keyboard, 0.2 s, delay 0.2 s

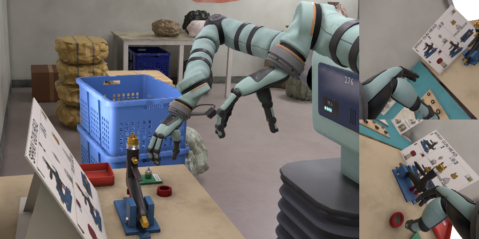R -19 447 1219, 0 100 0, -77 0 -64, 45, tips 13 11 105, 20 69 106, 6 68 106. L 126 239 813, 0 100 0, 96 0 27, 81, tips 13 10 103, 18 -89 104, 3 -90 105. Base. Camera 1350, 1 27 96, 100 -4 0

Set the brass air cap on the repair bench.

R> a10 r41 s13 e1 x6 thumb 0 -1 1 index 0 -2 0
